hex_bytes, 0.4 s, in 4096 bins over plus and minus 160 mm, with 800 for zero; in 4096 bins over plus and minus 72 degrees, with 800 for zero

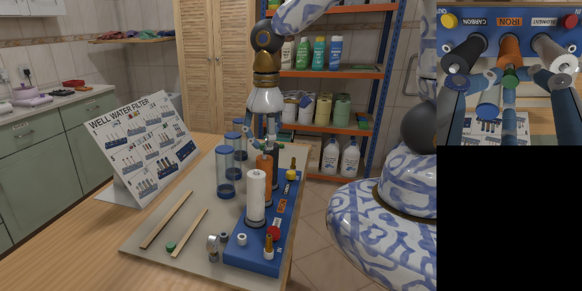R 105 286 632, 0 100 0, -78 0 -62, 18, tips 0 -16 146, 16 9 146, -14 8 146. Base. Camera 1308, -2 41 91, 100 4 0

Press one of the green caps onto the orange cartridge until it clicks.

7FE7F886583C7E0800FA2800800800800800800800800800800800800
